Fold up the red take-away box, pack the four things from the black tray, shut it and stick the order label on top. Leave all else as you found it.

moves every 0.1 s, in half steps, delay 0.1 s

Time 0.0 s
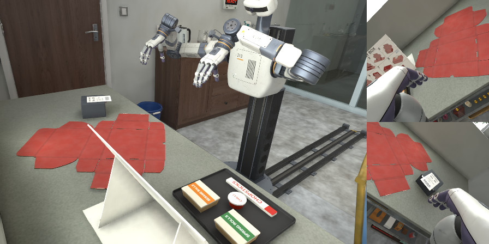C526 R467582597500600500421500438096t515488623i521606624m504606625r487607622l472604602e493580681 L529577505500600500579500562096t515512623i521394624m504394625r487393622l472396602e610548467

hold
R500494500 L500494500
R500482500e500482500 L500482500e500482500
R500466500e500464500 L500466500e500464500
R500450500e500452500 L500450500e500452500
R500444500e496452496 L502444500e500448500
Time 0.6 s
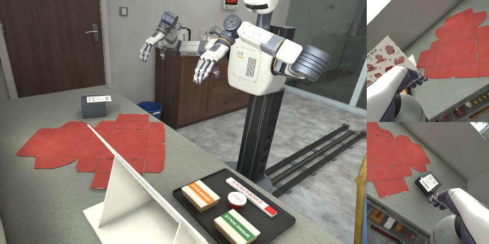C526 R467577597500600500421500438096t515488623i521606624m504606625r487607622l472604602e492577680 L528572505500600500579500562096t515512623i521394624m504394625r487393622l472396602e610545467

R500442500e496450496 L500442500e500448502
R500454500e500456498 L500454500e500456500
R500456500e500456500 L500456500e500456500
R500456500e500456500 L500456500e500454500
R500460500e502454504 L500462500e500458500
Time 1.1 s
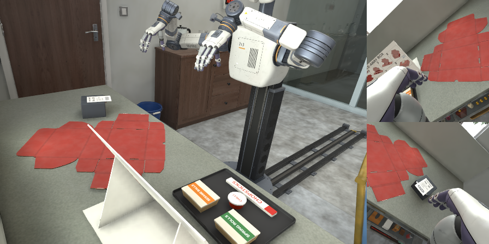C526 R467565597500600500421500438096t515488623i521606624m504606625r487607622l472604602e492566680 L529560505500600500579500562096t515512623i521394624m504394625r487393622l472396602e609533467

R500476500e505464508 L500476500e500470498
hold
hold
hold
hold
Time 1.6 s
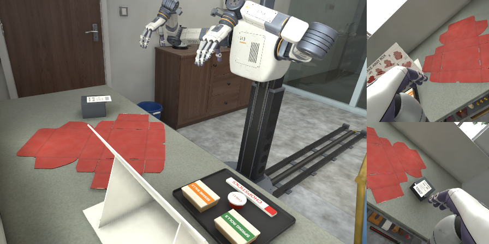C526 R467561597500600500421500438096t515488623i521606624m504606625r487607622l472604602e493559681 L529556505500600500579500562096t515512623i521394624m504394625r487393622l472396602e610527467

hold
B502500500
B511500500
B525500500
B537500500
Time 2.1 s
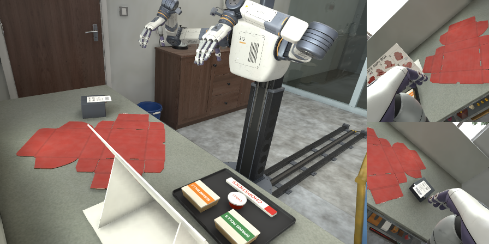C526 R465560596500600500421500438096t515488623i521606624m504606625r487607622l472604602e491559680 L527555504500600500579500562096t515512623i521394624m504394625r487393622l472396602e608527466

B539500500
B529500500
hold
hold
hold
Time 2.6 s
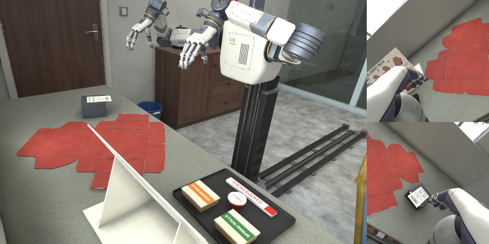C526 R452561586501600501421501438096t515488623i521606624m504606625r487607622l472604602e479559670 L514557494501600501579499562096t515512623i521394624m504394625r487393622l472396602e596527457

hold
hold
hold
hold
hold
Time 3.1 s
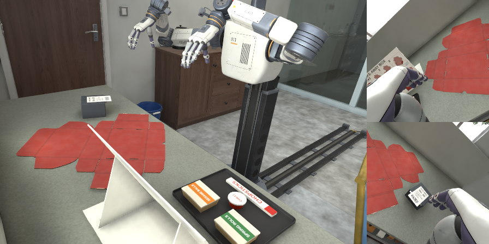C526 R454561587500600500421500438096t515488623i521606624m504606625r487607622l472604602e480559671 L515556495500600500579500562096t515512623i521394624m504394625r487393622l472396602e597527457

hold
hold
hold
hold
R502500498498500498500
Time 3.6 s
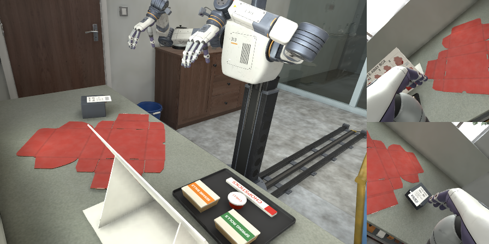C526 R454561587500600500421500438096t515488623i521606624m504606625r487607622l472604602e480559671 L516556495500600500579500562096t515512623i521394624m504394625r487393622l472396602e597527457

R507504490494500494500
R509510479491500487500
R512516469485500479500e500502500
R517518459480500471500e500502500
R523518451474502462500e500502500
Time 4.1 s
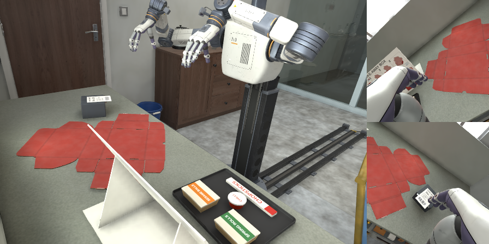C526 R456563583510599493422504438096t515488623i521606624m504606625r487607622l472604602e479560670 L516556495500600500579500562096t515512623i521394624m504394625r487393622l472396602e597527457

R530518444469504454500e499512492
R532514436465506446500e498514494
R533510430462510435500e498514494
R531500428461516425500e498514494
R523490429459522417500e500516494
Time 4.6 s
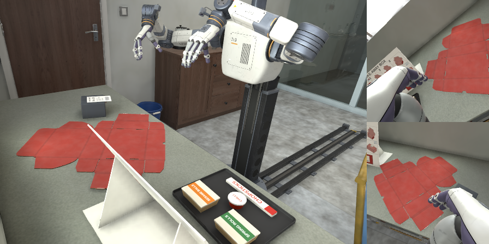C526 R465565567550580466424522439096t515488623i521606624m504606625r487607622l472604602e479562669 L516556495500600500579500562096t515512623i521394624m504394625r487393622l472396602e597527457

R511482429460528407500e500518494
R492476431459536397500e501520492
R466472436461542389500e501522492
R438474444464548381500e502522494
R407484454466552376500e503524492
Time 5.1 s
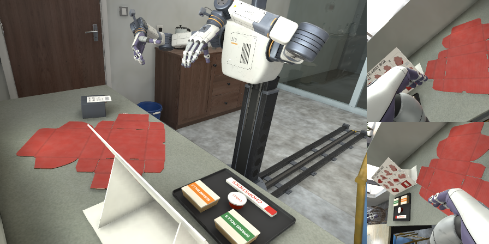C526 R465557549573506432443560444096t515488623i521606624m504606625r487607622l472604602e479567667 L516556495500600500579500562096t515512623i521394624m504394625r487393622l472396602e597527457

R378504468468558370500e503524492
R349530484469562366500e503524492
R336556499471566366500e503522492
R339574512470566370500e501522488
R363572513469564384500e499520484
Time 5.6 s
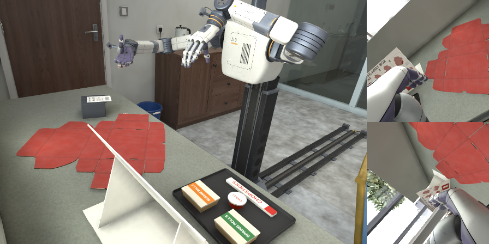C526 R429560543496440420498580440096t515488623i521606624m504606625r487607622l472604602e479572664 L516556495500600500579500562096t515512623i521394624m504394625r487393622l472396602e597527457

R398558503472560404500e493514478
R439540486477552422500
R472528472486544435500e484500465
R500528464494536441500e482496463
R516538463504530440500e482494463
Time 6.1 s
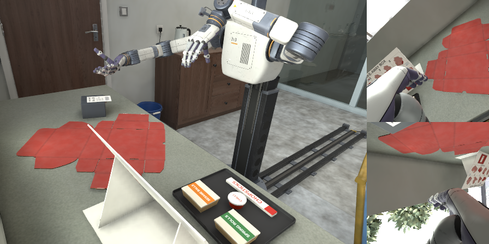C526 R407573542425457449519560422096t515488623i521606624m504606625r487607622l472604602e478576658 L516556495500600500579500562096t515512623i521394624m504394625r487393622l472396602e597527457

R522548471508528436500e484496465
R517554485508528432500e484494463
R508556503505532428500e486494465
R499554516499538422500e488498465
R492548528495546418500
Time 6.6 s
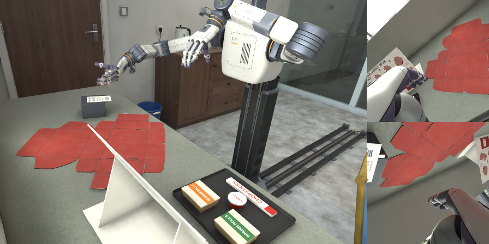C526 R409587539405508471529550418096t515488623i521606624m504606625r487607622l472604602e474575649 L516556495500600500579500562096t515512623i521394624m504394625r487393622l472396602e597527457

R494542532491550417500
R500538532489548421500
R510530529489546427500
R518522525490540433500e496504474
R525516520492534439500e498506476
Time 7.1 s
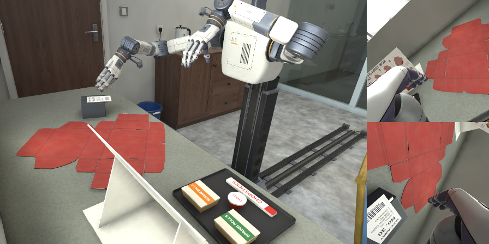C526 R411599547425566502519525405096t515488623i521606624m504606625r487607622l472604602e472574642 L516556495500600500579500562096t515512623i521394624m504394625r487393622l472396602e597527457

R525512514493528447500
R525508510497524456500
R522504507498518466500
R518502503498512476500
R510500503499508486500
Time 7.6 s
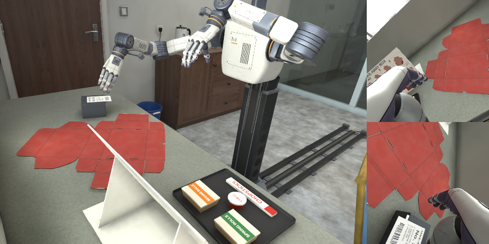C526 R418602551457590512507516402096t515488623i521606624m504606625r487607622l472604602e471575637 L516556495500600500579500562096t515512623i521394624m504394625r487393622l472396602e597527457

hold
R502498500500502498500
R500500500
hold
hold
R500512500 L488530471496508496500
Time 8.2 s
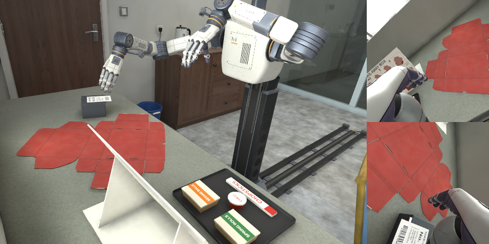C526 R419602551462591512505516401096t515488623i521606624m504606625r487607622l472604602e471575637 L516556495500600500579500562096t515512623i521394624m504394625r487393622l472396602e597527457

R500524500 L474560440490514493500
R500534500 L467582420489520491500
R500534500 L465584418489520491500
R500534500 L467584418489520491500
R500530502 L467582420489520491500
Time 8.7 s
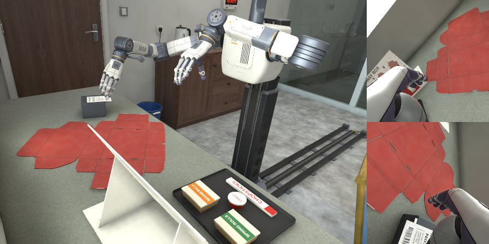C526 R419608551462591513505516401096t515488623i521606624m504606625r487607622l472604602e472577637 L510571480506600493586499551096t515512623i521394624m504394625r487393622l472396602e599535455

R500532500 L467582420489520491500e502534496
R500532500 L467582420489520491500e500526498
R500532500500498498500 L467582422489520491500e494530500
R500532500 L467580422487520491500e490532501
R500532500 L467582422487520491500
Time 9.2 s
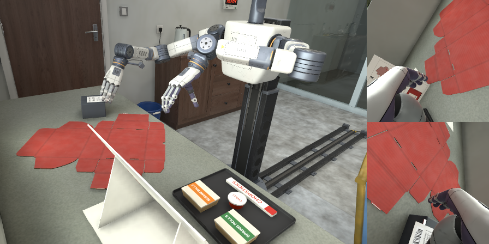C526 R419616551462592512506516401096t515488623i521606624m504606625r487607622l472604602e473580638 L502591460512598482593495536096t515512623i521394624m504394625r487393622l472396602e600543454

R500534500 L467580422488520493500
R500532500 L467580422488520493500
R500532500 L467582422489520491500
R500532500 L469586424489518491500
R500532500 L470590432488516493500e461534518
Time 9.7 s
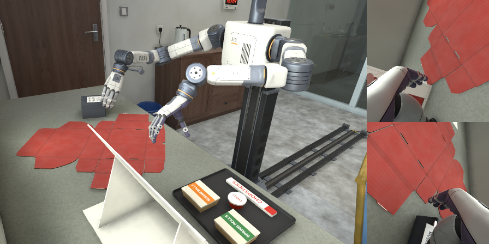C526 R419623551462592512506516401096t515488623i521606624m504606625r487607622l472604602e474583638 L495610441516594470597490521096t515512623i521394624m504394625r487393622l472396602e594552456

R500534500 L477598452492512495500
R500530500 L486600475496508498500
R500518500 L495572492
L498532498
hold
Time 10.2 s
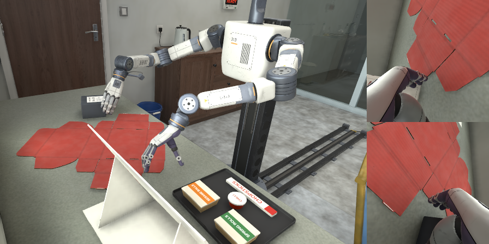C526 R419630551462592512506516401096t515488623i521606624m504606625r487607622l472604602e476586638 L491631432517592465598487514096t515512623i521394624m504394625r487393622l472396602e586562460

R500500502
hold
L500500500
hold
Le504518502
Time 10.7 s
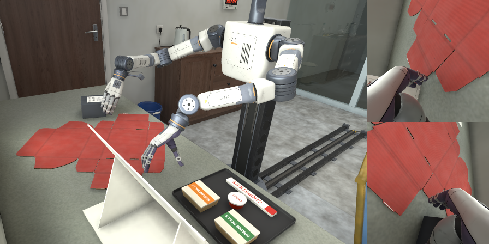C526 R419630551462592512506516401096t515488623i521606624m504606625r487607622l472604602e476586638 L491631432516592465598488514096t515512623i521394624m504394625r487393622l472396602e586562460

Le508536505
Le509550509
Le507552510
Le505550514
Le503550516
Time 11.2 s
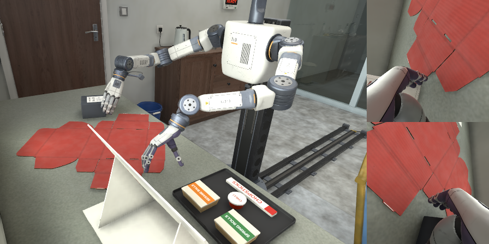C526 R419630551462592512506516401096t515488623i521606624m504606625r487607622l472604602e476586638 L491631432516592465598488514096t515512623i521394624m504394625r487393622l472396602e588570461

Le501550520
L500500500e499550522
Le496548524
L500500500498500500500e494548528
Le492548532
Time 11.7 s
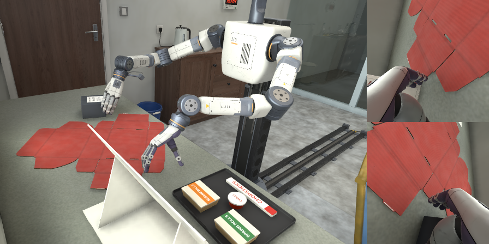C526 R419630551462592512506516401096t515488623i521606624m504606625r487607622l472604602e476586638 L491631432516592465598488514096t515512623i521394624m504394625r487393622l472396602e587582466

L500500500e488544533
Le486544535
hold
Le493516514
hold
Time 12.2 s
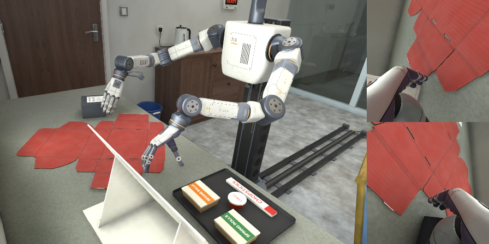C526 R419630551462592512506516401096t515488623i521606624m504606625r487607622l472604602e476586638 L491631432516592465598488514096t515512623i521394624m504394625r487393622l472396602e585592473

L500500500
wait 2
R502502500 L500502500
R502506498 L502506500
R504510498 L504510500
R504512498 L504512500
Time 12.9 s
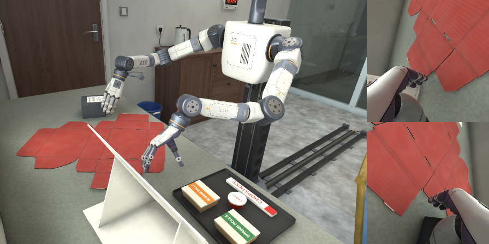C526 R419631551462592512506516401096t515488623i521606624m504606625r487607622l472604602e476586638 L491631432516592464598488514096t515512623i521394624m504394625r487393622l472396602e585593474

R506512498 L504512502
R504512498 L504512502
R504512498 L504512502
R502514500 L502514500
R500514500 L500514500
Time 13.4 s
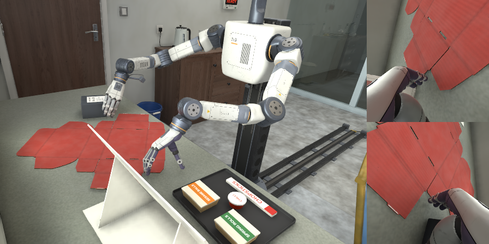C526 R420634551462592512506516401096t515488623i521606624m504606625r487607622l472604602e476587638 L492634432516592464598488514096t515512623i521394624m504394625r487393622l472396602e586595474

R500514500 L500514500
R500512500 L500512500
R500512500 L500512500
R500512500 L500512500
R500500500 L500500500
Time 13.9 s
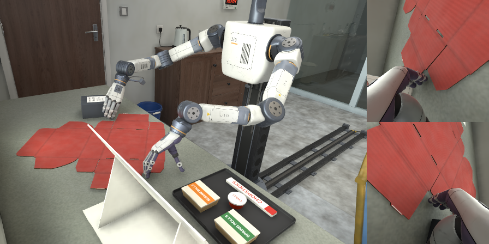C526 R420636551462592512506515401096t515488623i521606624m504606625r487607622l472604602e477588638 L492637432516592464598488514096t515512623i521394624m504394625r487393622l472396602e586596475

hold
hold
hold
hold
Li501500500
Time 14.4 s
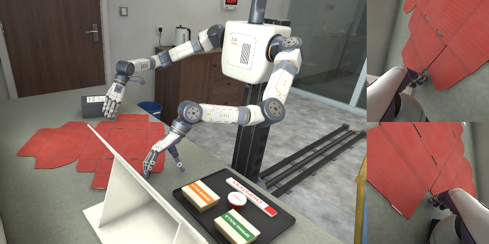C526 R420636551462592512506515401096t515488623i521606624m504606625r487607622l472604602e477588638 L492637432516592464598488514096t515512623i521394624m504394625r487393622l472396602e586596475

R502500498 L498500502
R507500492 L494500506
R513500487500500502500 L487500511
R515500481500502502500 L481500515
R513500483 L481500515
R505500492 L485500513500502500500
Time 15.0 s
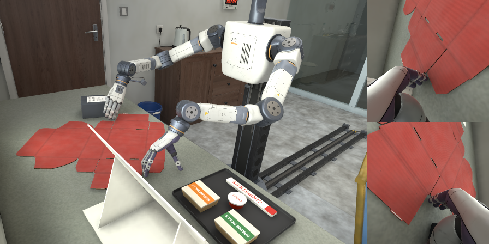C526 R422636549461591512506516401096t515488623i521606624m504606625r487607622l472604602e477589637 L490637434516592464598488514096t515512623i521394624m504394625r487393622l472396602e584595476

R494500502 L491498509500504498500
R488500507 L491498511500506498500
R483500511 L491498513502508498500
R479500515 L489500515502510498500
R481500517i501502499 L495500518500510496500i501498499
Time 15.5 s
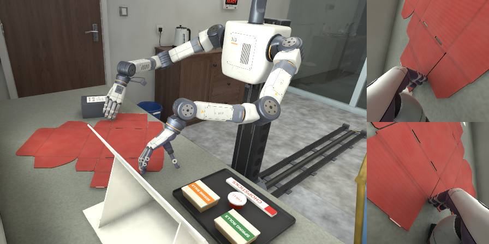C526 R421636549462591513505516401096t515488623i521605625m504606625r487607622l472604602e477589636 L487636436516592464599487511096t515512623i521395625m504394625r487393622l472396602e582595477

R495500514 L520498525500510496500
R511500511 L554498532500510496500
R525500510i500504499 L584500537500512498500
R531500510i501506498 L599500545500512498500i501500500
R531500510 L603500553500514498500i501501500
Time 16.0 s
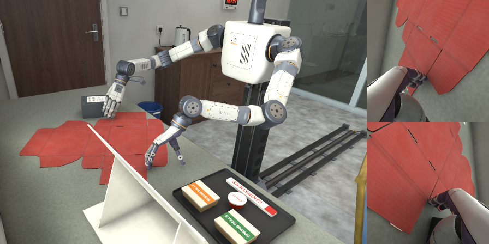C526 R421636552462591512505515401096t515488623i521603625m504606625r487607622l472604602e477588639 L495636443515592463599485502096t515512623i521393624m504394625r487393622l472396602e591599475

R528500508i501504499 L602502559502516498500
R520500503 L600502561502518498500i501502500
R514500495 L598502558502520498500i501503501
R511502483 L593502552500522498500i501505502
R508502470i499500500 L585502546500520498500i500506502
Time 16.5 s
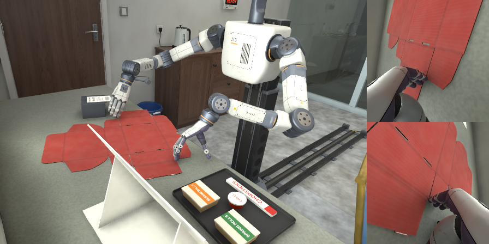C526 R427636553461591512505515401096t515488623i522607624m504606625r487607622l472604602e478589643 L519636457510592461598485488096t515512623i521395624m504394625r487393622l472396602e618604472

R506500462i500499500 L576502535500518498500i500507502
R509500456 L566504526502514498500i500507502
R513500459 L557502518502510500500i500500501
R513500461 L549502513502508498500i500498500
R512500469i500502500 L539502511500506498500i501496499
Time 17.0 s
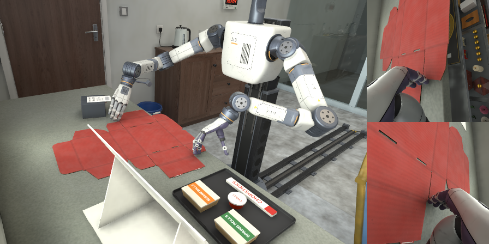C526 R429636545462591512505515401096t515488623i521604624m504606625r487607622l472604602e478590636 L537636465504592460596485475096t515512623i521402626m504394625r487393622l472396602e638600471

R510500473i500503499 L532500508500506498500i501497498
R505500484 L520500505i501496498
R499494492i501503499 L512496501i501498499
R488476501i501503499 L512476499i501501501
R480460503 L516460497i500502501
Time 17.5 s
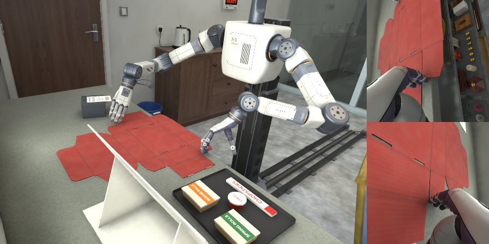C526 R431636540462591513505516401096t515488623i520605624m504606625r487607622l472604602e478591632 L544636467503592460594484471096t515512623i521398625m504394625r487393622l472396602e645596471

R484466503i501500500 L512466499i500498500
Ri500499501 L506486498i500495499
Li500495499
hold
hold
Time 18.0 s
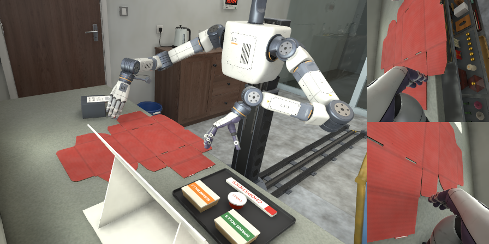C526 R428630540461591512505516401096t515488623i521607624m504606625r487607622l472604602e476589631 L546630467503592460594484471096t515512623i522395624m504394625r487393622l472396602e647593469

R500504502 L481500485
R498510502 L449500459
R496518502 L422500439
R494520500 L412500432
R494520500 L414500432
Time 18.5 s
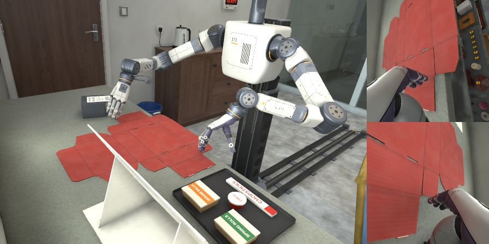C526 R428632540461591513505516401096t515488623i521604625m504606625r487607622l472604602e477589631 L538630460503592460594484471096t515512623i521394624m504394625r487393622l472396602e638596468

R496516502 L416498432
R500514502 L416500432
R502510500 L416500432
R506508498 L420506437
R508504499 L428512443
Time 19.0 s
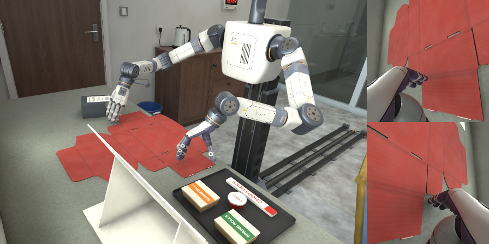C526 R427636540461591513505516401096t515488623i521604625m504606625r487607622l472604602e477590631 L518630444504592461594484471096t515512623i521394624m504394625r487393622l472396602e616597467

R510500499 L450524465
R510500499 L477532488
R510500499 L497528510
R510500501 L505514520
R512500505 L508504525
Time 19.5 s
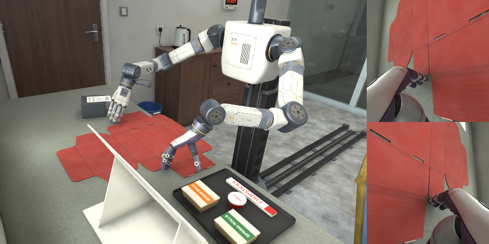C526 R429636540461591512505516401096t515488623i521604625m504606625r487607622l472604602e478591631 L507636437504592460594484471096t515512623i521394624m504394625r487393622l472396602e605597468

R517500511 L517500523
R529500520 L530500526
R542500527 L546500533
R550500535i501503499 L556500540
R552498537i501504499 L557500542i500498499
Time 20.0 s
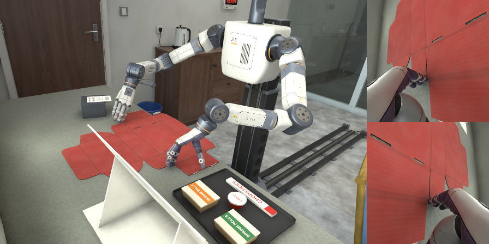C526 R435636543461591512505515401096t515488623i520604625m504606625r487607622l472604602e479592637 L513636443503592460595484471096t515512623i521395624m504394625r487393622l472396602e612599469

R544500533 L550500537
R535500524 L536500528i501498499
R519500515 L521500515
Li501495498
R494486502 L501486492
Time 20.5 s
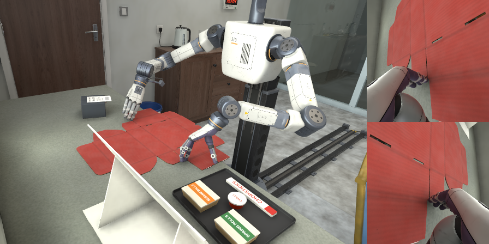C526 R444636550461591512505515401096t515488623i521607624m504606625r487607622l472604602e481592646 L523636451503592460594484471096t515512623i521397625m504394625r487393622l472396602e623600469

R482466501i501500500 L499466482i501494498
R480460503i500499500 L497460480i500495498
R490476501 L499476490i500498499
hold
hold
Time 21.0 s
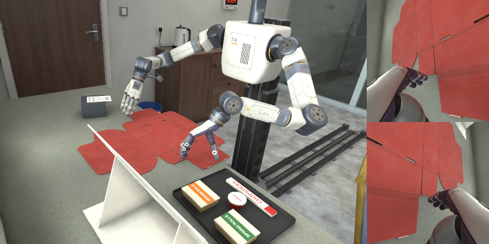C526 R442630551462591513505516401096t515488623i521606624m504606625r487607622l472604602e480590646 L523630448503592460594484471096t515512623i521393624m504394625r487393622l472396602e623597467

Ri500500501
Lt501492502i501490496m500488498r499489496l497494496
Lt503484502i502487494m500483495r498484493l496495497
Lt504471503i503491495m500483494r497484493l495496497
Lt504462501i502493496m501483493r497485491l496496497
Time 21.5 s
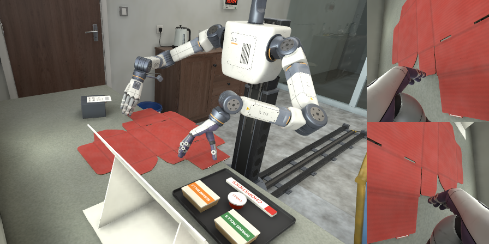C526 R442630551462591512505516401096t515488623i521605625m504606625r487607622l472604602e480590646 L523630448503592460594484471096t517501625i523384620m504381622r486381617l469392600e622597467

Lt504461495i502493496m500484491r498485490l497496496
Lt505460488i501493496m500485491r498486489
Lt505463483i501493496m500488493r499488489l498495496
Lt505468481i501494496m500493496r499491492
Lt504472478i501494496m500495497r499494495l499495496
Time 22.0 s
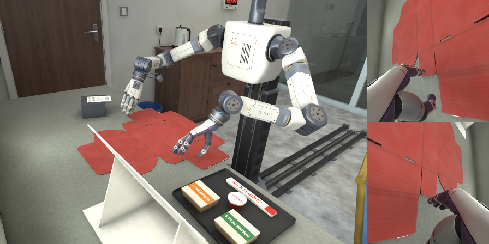C526 R442630551462591512505516401096t515488623i521604625m504606625r487607622l472604602e480590646 L523630448503592460594484471060t524443614i525378617m504358610r483360602l466389598e622597467

Lt503479478i500494495m500494496r500497497l499496496
Lt501487483r500499499l499496496
Li500494495m500495496l498496496
Lt497497496i501494495m500495496l498495496
Rt504500500i500503499m500503500r500503499l499502499 Li501494495m500496496l498496496
